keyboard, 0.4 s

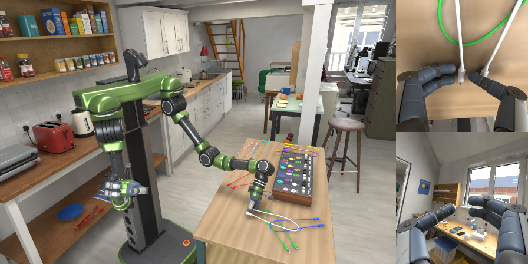R -240 428 583, 23 -51 -83, -97 -22 -14, 21, tips 0 -19 129, 12 18 131, -12 18 131. L 242 873 985, -14 99 4, -54 -4 -84, 21, tips 0 19 129, 12 -19 131, -12 -19 131. Base. Camera 877, -2 39 92, 100 5 0

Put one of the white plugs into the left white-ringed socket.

-
